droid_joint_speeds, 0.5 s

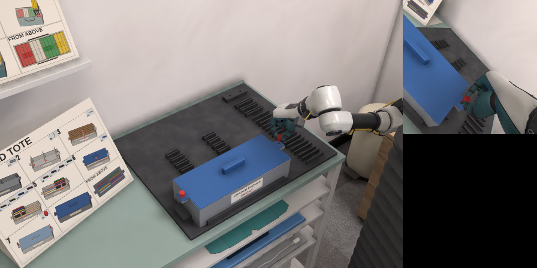R joints -14 16 125 -20 -90 58, 331 -373 134, 3 -6 -100, 57 -82 7, 2, tips 15 35 124, 17 60 125, 7 45 63, -10 43 56, -22 42 51. Torso joints 435. Base. Camera 839 608 1106, -19 -72 -67, -97 26 -1

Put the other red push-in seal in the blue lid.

[0.00, 0.00, -0.01, 0.00, 0.01, 0.00, 1.00, 0.005, 0.012, -0.005, 0.002, -0.011, -0.006, 0.000, 0.000, 0.000, 0.000, 0.000, 0.000, 0.000, 0.000, 0.000, 0.000, 0.000, 0.000, 0.000]
